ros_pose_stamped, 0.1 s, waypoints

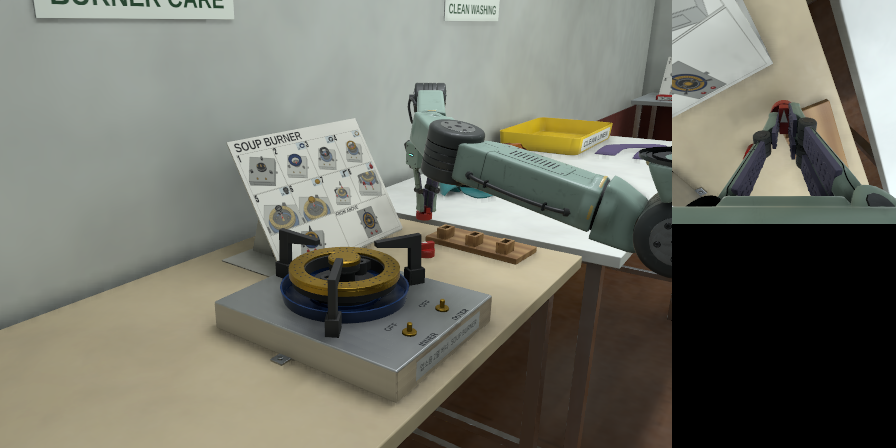R 797 -282 84, 1 0 -100, -45 -89 0, 11. Base. Camera 102 916 479, 60 -74 -31, -78 -63 -1
pose: {position: {x: 0.7975, y: -0.2819, z: 0.0837}, orientation: {x: 0.973, y: -0.232, z: 0.006, w: 0.000}}
gripper: {position: 0.0110}
base: {forward: 0.0000, left: 0.0000, turn_left: 0.000}

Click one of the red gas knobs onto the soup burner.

pose: {position: {x: 0.7339, y: -0.2164, z: 0.0992}, orientation: {x: 0.981, y: -0.193, z: -0.001, w: -0.001}}
gripper: {position: 0.0000}
base: {forward: -0.0002, left: -0.0004, turn_left: 0.000}
